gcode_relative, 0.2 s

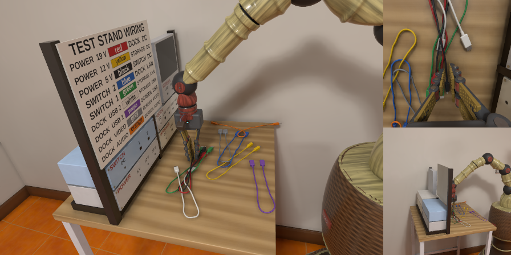R 638 -163 25, 0 1 -100, 99 -15 0, 11. Base. Camera 515 573 549, 14 -87 -48, -99 -10 -10

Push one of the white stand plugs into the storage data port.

G91 G1 X0.1 Y0.1 Z-1.3
